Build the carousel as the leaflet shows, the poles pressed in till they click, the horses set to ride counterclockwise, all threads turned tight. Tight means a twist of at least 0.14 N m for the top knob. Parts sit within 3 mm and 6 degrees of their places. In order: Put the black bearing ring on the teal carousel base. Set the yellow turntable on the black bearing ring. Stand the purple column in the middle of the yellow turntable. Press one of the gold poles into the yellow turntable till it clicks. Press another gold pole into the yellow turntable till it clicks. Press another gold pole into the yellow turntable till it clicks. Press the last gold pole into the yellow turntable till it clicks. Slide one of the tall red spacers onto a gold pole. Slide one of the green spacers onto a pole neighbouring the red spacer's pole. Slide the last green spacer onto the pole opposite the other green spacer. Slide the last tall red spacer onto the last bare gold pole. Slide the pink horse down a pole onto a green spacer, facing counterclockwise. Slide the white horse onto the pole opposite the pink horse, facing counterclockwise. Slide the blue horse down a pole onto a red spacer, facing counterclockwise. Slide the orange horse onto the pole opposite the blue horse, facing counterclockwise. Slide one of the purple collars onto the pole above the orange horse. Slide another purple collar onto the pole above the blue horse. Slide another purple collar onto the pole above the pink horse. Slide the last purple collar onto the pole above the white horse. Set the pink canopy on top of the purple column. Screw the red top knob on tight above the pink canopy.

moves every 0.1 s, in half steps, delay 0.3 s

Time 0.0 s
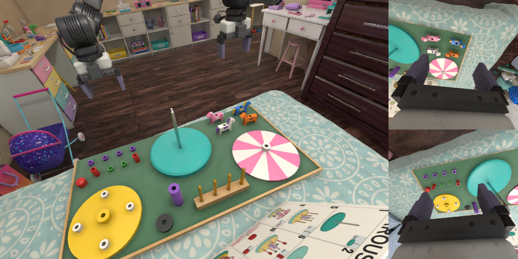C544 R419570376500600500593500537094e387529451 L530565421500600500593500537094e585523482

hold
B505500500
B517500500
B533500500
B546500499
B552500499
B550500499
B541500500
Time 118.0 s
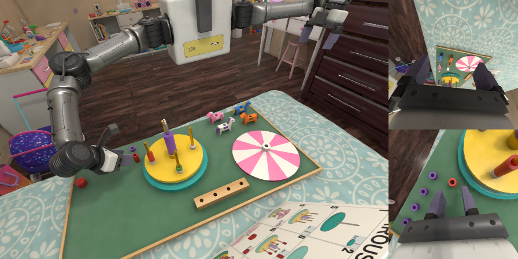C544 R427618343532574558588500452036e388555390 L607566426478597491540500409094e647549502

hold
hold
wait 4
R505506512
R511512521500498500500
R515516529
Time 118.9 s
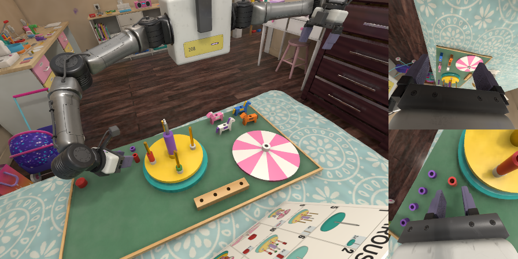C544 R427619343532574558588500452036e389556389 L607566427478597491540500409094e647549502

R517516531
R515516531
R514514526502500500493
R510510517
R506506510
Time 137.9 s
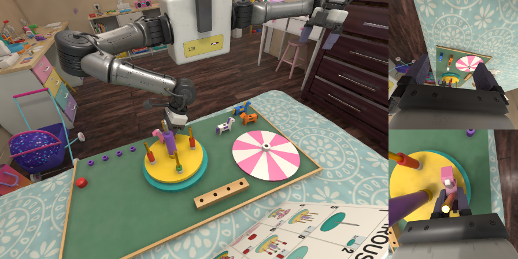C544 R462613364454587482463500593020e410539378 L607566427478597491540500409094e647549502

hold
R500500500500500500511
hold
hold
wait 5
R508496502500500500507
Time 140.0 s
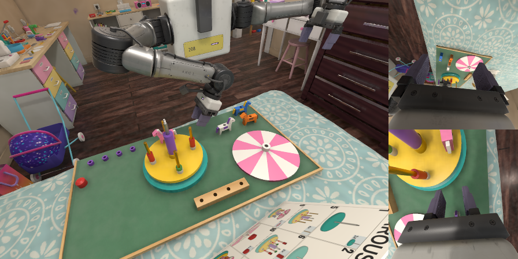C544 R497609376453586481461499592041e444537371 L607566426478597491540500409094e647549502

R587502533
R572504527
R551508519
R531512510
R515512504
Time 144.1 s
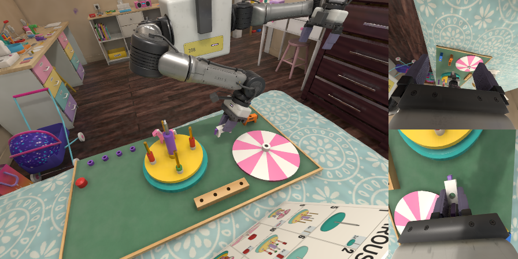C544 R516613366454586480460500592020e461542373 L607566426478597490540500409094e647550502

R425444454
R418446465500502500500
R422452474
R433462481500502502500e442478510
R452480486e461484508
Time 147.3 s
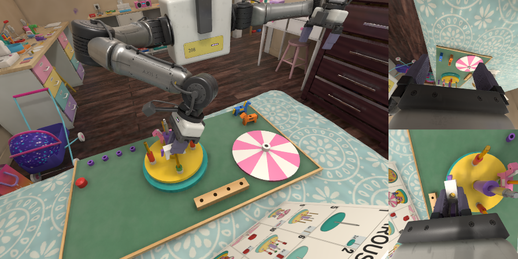C544 R476593329454587482462500593020e427533374 L607566427478597491540500409094e647550502

R500540500e507516496
R500554500e512518495
R500562500
R500554500
R500538500
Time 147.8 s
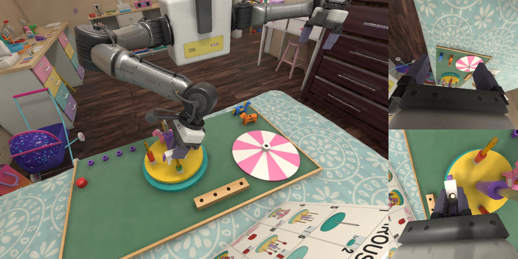C544 R476602329454587482463500593020e429536373 L607566427478597491540500409094e647550502

R500524500
R500514500
R500506500
hold
hold
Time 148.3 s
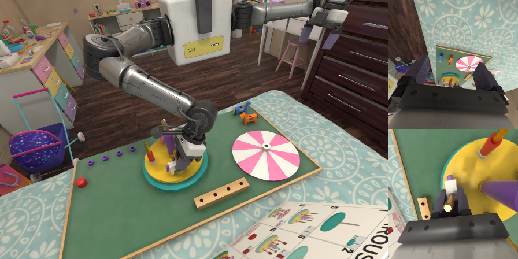C544 R476612329454587482463500593020e430541372 L607566427478597491540500409094e647550502

R500500500500500500511
hold
hold
hold
R502498500500500500507
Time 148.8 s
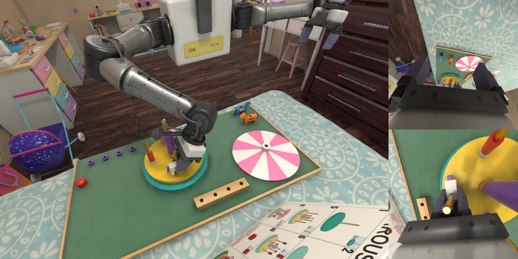C544 R476613329454587482462500593020e430542372 L607566427478597491540500409094e647550502

R513484505
R528468511
R546452520500500500503
R561444528500502498500
R576462540504502493500e541478500
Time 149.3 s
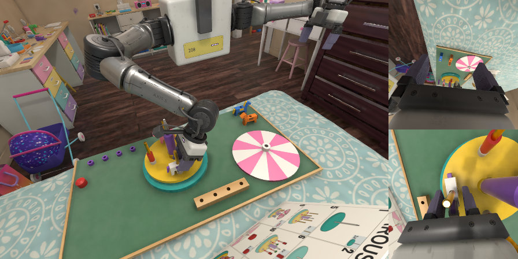C544 R479610330454587481462500593038e432540372 L607566427478597491540500409094e647550502

R582488552505502489500e544492499
R586504559505502487500e546506497
R587512562506502485500e548510498
R589512562506502485500e549508500
R587512562506502485500
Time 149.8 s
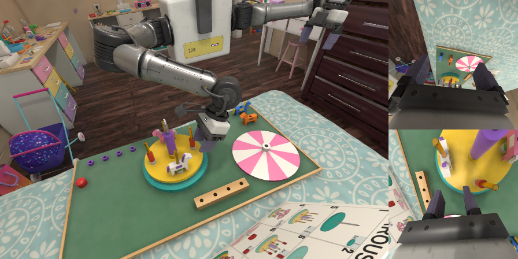C544 R499602342460590485464500593041e443537372 L607566426478597491540500409094e647550501

R582512566506502483500
R579512572506502483500
R570512580506502485500e540510504
R565510585506502485500e536506505
R557508591506502483500e532512504
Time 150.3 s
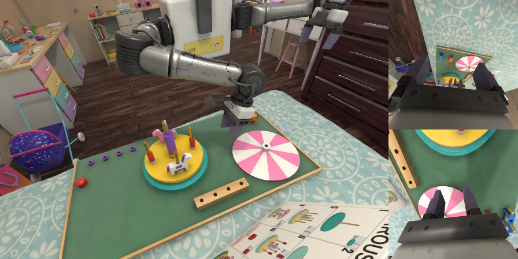C544 R522606359474596490466500594041e456541372 L607566426478597491540500409094e647550501

R547508597506502483500e524510504
R539508599506502485500
R536506602506502485500
R533506604506502485500
R532508601506502485500
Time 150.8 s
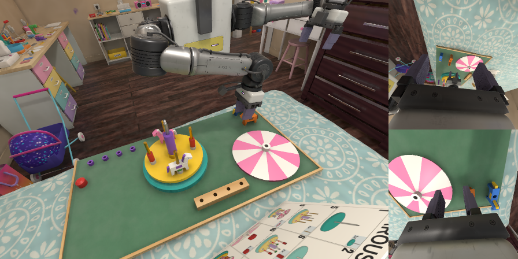C544 R536608382486599495467500595041e463542373 L608566427478597491540500409094e647550501

R529508590505502487500
R524508576504502491500
R516510552e531502510
R509514529e523500508
R505512514e510508502
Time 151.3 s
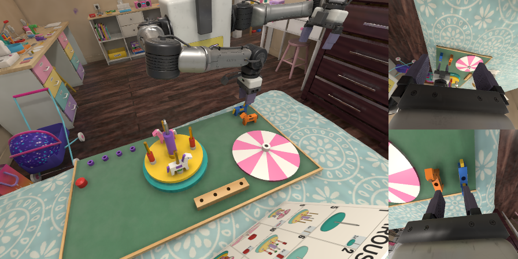C544 R545610410500600500470500595041e473547375 L607566427478597491540500409094e647550501

R501508504e504512501
R500504500e500500500
hold
R500500500
hold
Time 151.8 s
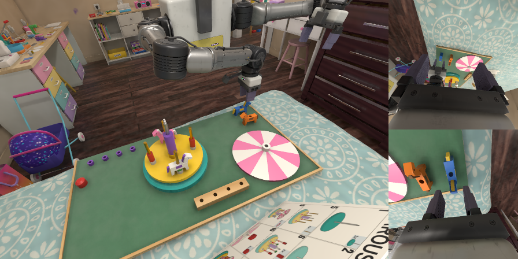C544 R547613414500600500470500595041e477548376 L607566427478597491540500409094e647550502

R500502500
hold
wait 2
R489512495
R477524492
R471532491500502500500
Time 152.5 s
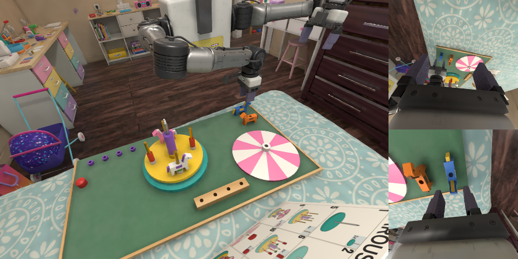C544 R547613414500600500470500595041e477548376 L607566427478597491540500409094e647550501

R473538491
R483544496
R492542498500500500488
R498532500
R500520500
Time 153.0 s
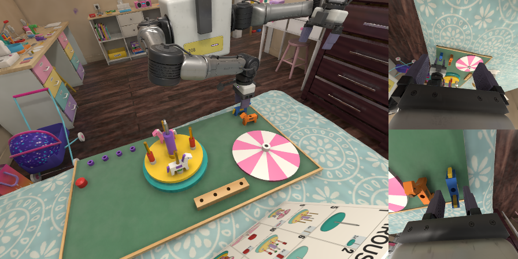C544 R541621412500600500470500596041e472551375 L607566426478597491540500409094e647550501

hold
hold
R500500500500500500479
hold
R500502500
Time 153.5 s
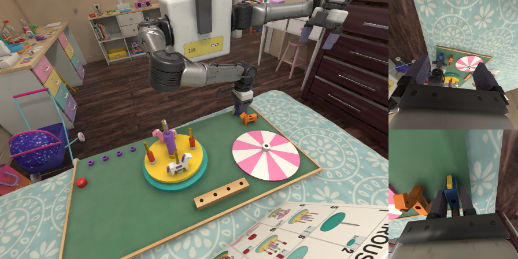C544 R540627412500600500470500596029e472556375 L607566427478597491540500409094e647550501

hold
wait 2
R501482496
R502460490500502500500
R506440469500506500500
R508430446500512500500
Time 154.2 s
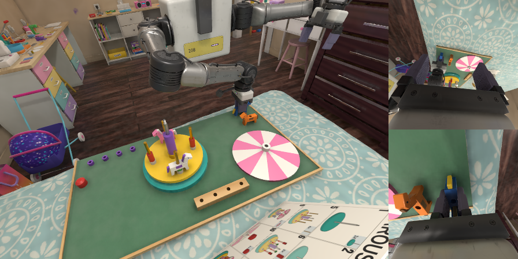C544 R540626412500600500470500596020e471555375 L607566427478597491540500409094e647550501

R509424434500520500500e473454493
R509424432500526500500e478450496 Le498498501
R512424431500530500500
R511424433500532500500
R510420430498532500500
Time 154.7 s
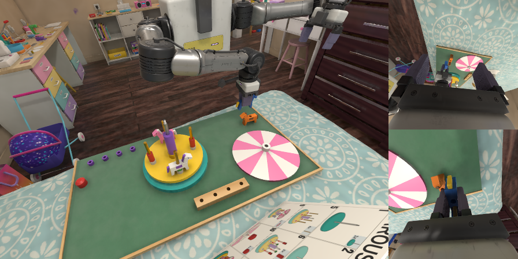C544 R542607398500600500485500599020e466544373 L607566426478597490540500409094e647549502

R508424430498530500500
R502430426500530500500
R495436424500530500500e491468504
R481444421500530500500e479468503
R468454417500532500500
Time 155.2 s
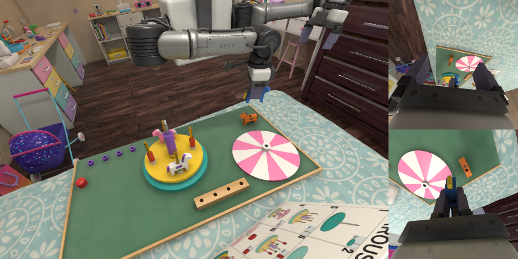C544 R544586379500600500514500599020e463535374 L608566426478597490540500409094e647550502

R453470416500532500500
R445482418498530500500
R437490422498530500500
R433496425500530502500
R428502426500530502500e453500498
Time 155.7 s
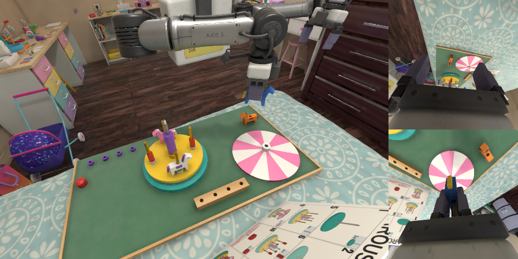C544 R535575357501600500542499591020e454530374 L607566426478597490540500409094e647550502

R427504430500532500500e451500500
R421506436500532500500e449504499
R415510445500530500500e440510501
R410514458498530500500e433508503
R404518471500530500500e426506508
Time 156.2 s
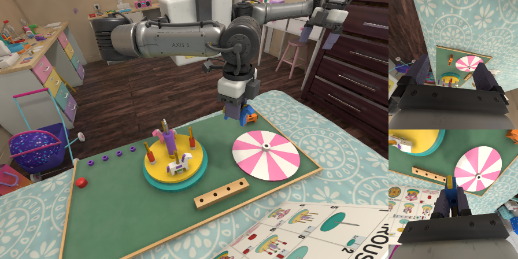C544 R515575337500600500567499575020e441531373 L608566426478597490540500409094e647550502

R403522485500530500500
R402526496500530502500
R401528501500530502500
R402528504500528500500
R412528504500522500500
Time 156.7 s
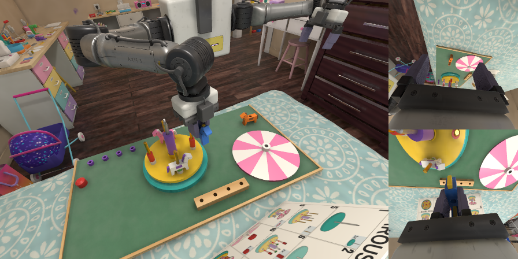C544 R491580331501600499584500555020e425533374 L607566426478597490540500409094e647550502

R426524506502514500500e443512522
R450522504e460504519
R471518501
R488514499
R496508499
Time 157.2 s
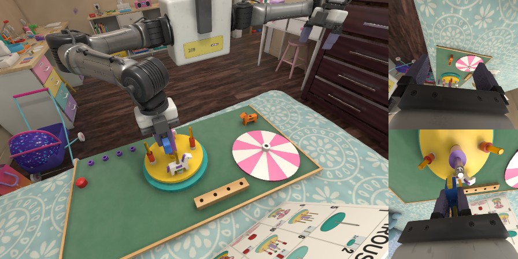C544 R467588332500600500593500537020e402538382 L607566427478597490540500409094e647550502

R500504500
R500502500
hold
hold
R500500500
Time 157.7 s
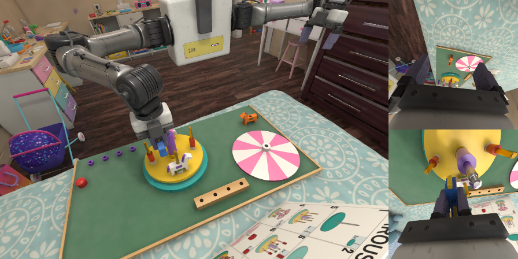C544 R466590332500600500593500537020e401539382 L608566427478597491540500409094e647550502

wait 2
R488502505
R477502511
R467502516
R462502519
R460502521
R462504521
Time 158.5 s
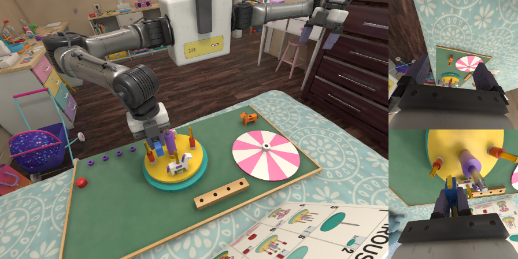C544 R461591334500600500593500537020e397539384 L607566426478597491540500409094e647550502

R469504517
R476504512
R486504507
R493504502
R498504501
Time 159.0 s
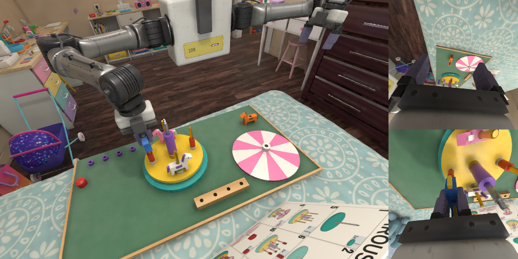C544 R452592339500600500593500537020e388541390 L607566427478597491540500409094e647550502

R500504500
R500508500
R500512500
R500516500
R500518500
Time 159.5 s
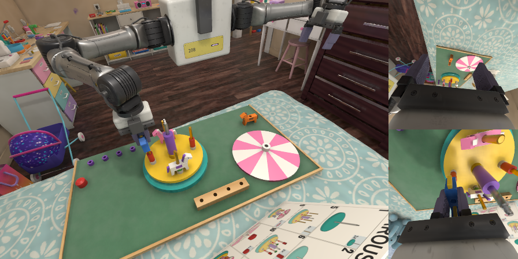C544 R451593339500600500593500537020e387542390 L607566427478597491540500409094e647550502

R500528500
R500538500
R500542500
R502540500e505506495
R500530500
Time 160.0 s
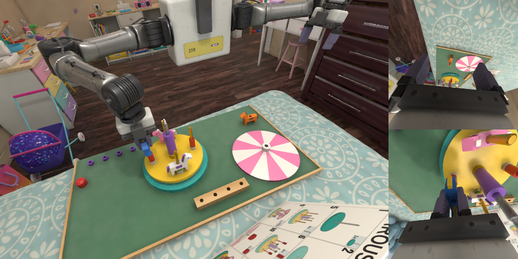C544 R451599339500600500593500537020e387543390 L607566426478597491540500409094e647550502

R500520500
R500512500
R500504500
hold
R500500500500502500500
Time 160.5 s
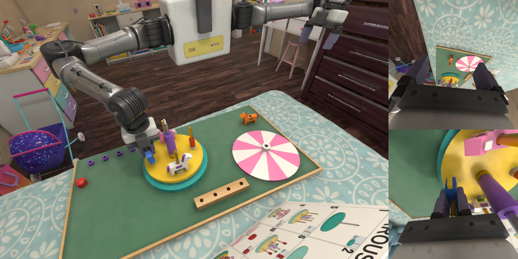C544 R451607339500600500593500537020e388546389 L607566427478597491540500409094e647549502

hold
hold
R500500500500500500512
hold
hold
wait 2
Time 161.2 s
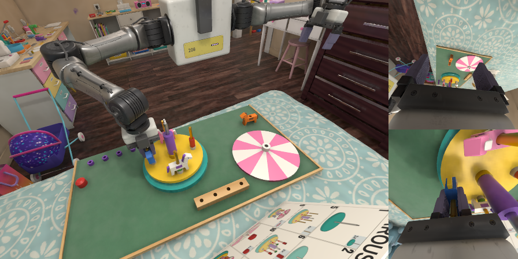C544 R451607339500600500593500537020e388546389 L607566427478597491540500409094e647549502

hold
R500498500500500500507
R500480500
R500458500
R500432500500498500500
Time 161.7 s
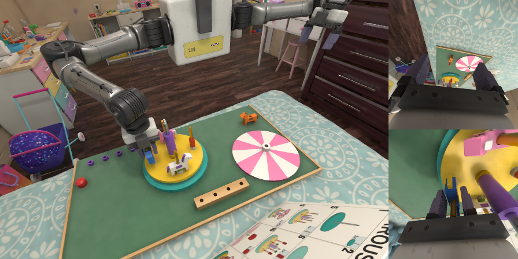C544 R451607339500600500593500537036e388546389 L607566427478597491540500409094e647549502

R501416504
R512428519500494500500
R523454541500488500500
R535478565500478500500e494486507
R543494581502468500500e497490503
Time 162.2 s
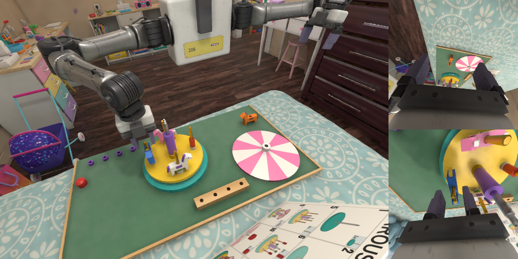C544 R451591340500600500593500538039e387541391 L607566426478597490540500409094e647549502

R552500586502464500500e507492496
R559502585500464500500e515494489
R566500581500464500500e525490482
R571500576502464499500e544488472
R578500567502464499500e558486465
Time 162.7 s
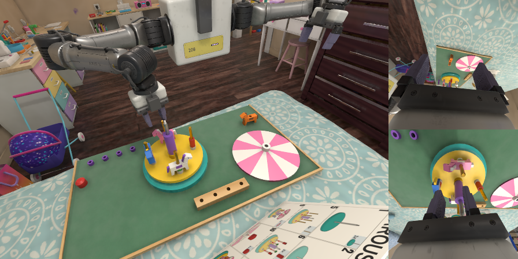C544 R463587359500600500580500560039e388538390 L607566427478597491540500409094e647550502

R583502563500464500500e568484462
R586502557500464500500
R589500554502462500500
R590500550502464499500
R592502551500464498500
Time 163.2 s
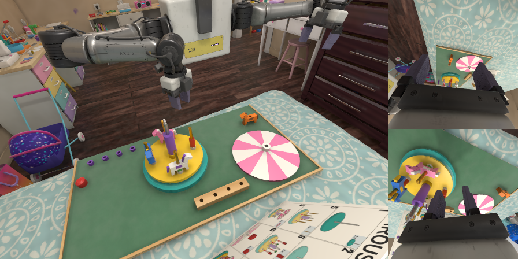C544 R483587378500600499555501583039e404534381 L607566426478597491540500409094e647550502

R593506547500464500500e603488475
R595512541500464500500
R597522533500464498500
R598530527500464498500
R596538519500464500500
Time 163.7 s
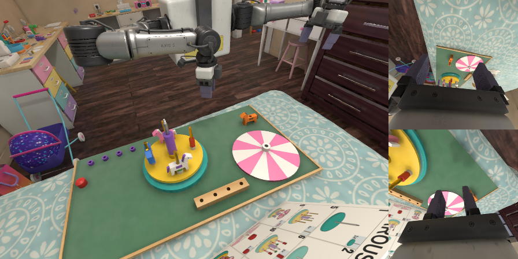C544 R508588392500600500524500597039e432532373 L607566427478597491540500409094e647550501

R596546510500464500500e602526504
R594554503500464498500
R591556499500466498500
R579552498498474500500
R567548497498484500500
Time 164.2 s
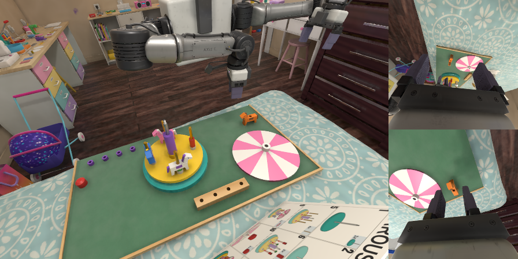C544 R532597397499600501493499600039e456538372 L607566427478597491540500409094e647550501

R546538497500492498500
R523528498
R507518496498500500500
R503510497
hold
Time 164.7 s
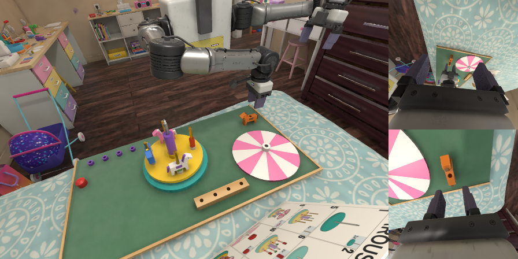C544 R553611397500600501472499596039e476549376 L608566427478597491540500409094e647550501

R500502500
R498502500
hold
hold
hold
